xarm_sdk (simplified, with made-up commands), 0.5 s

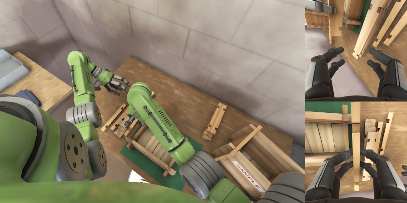R 352 151 168, 5 13 -99, 33 93 14, 8, tips 19 -11 146, 18 13 146, -18 13 146, -18 -11 146. L 496 280 183, -1 -71 -71, 0 71 -71, 61, tips 18 39 146, 18 -38 146, -18 -38 147, -18 38 147. Base. Head 13 60. Camera 98 17 831, 48 11 -87, 22 -97 0
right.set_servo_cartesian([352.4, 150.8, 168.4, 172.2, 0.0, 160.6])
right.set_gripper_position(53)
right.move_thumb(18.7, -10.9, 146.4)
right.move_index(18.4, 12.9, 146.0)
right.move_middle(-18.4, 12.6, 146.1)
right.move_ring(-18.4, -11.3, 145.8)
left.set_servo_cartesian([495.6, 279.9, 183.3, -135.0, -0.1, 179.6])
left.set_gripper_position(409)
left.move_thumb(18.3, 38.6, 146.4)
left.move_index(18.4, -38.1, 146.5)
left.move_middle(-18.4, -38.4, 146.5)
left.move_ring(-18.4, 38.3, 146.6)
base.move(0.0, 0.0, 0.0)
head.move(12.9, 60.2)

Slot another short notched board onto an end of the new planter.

right.set_servo_cartesian([317.4, 135.6, 161.2, 180.1, 0.0, 157.4])
right.set_gripper_position(0)
right.move_thumb(18.6, 22.0, 125.6)
right.move_index(18.4, -31.3, 114.3)
right.move_middle(-18.4, -31.1, 114.2)
right.move_ring(-18.4, 31.2, 114.4)
left.set_servo_cartesian([495.5, 279.7, 183.5, -135.1, 0.0, 179.6])
left.set_gripper_position(413)
left.move_thumb(18.3, 38.0, 146.4)
left.move_middle(-18.4, -38.9, 146.5)
base.move(0.1, 0.0, 0.0)
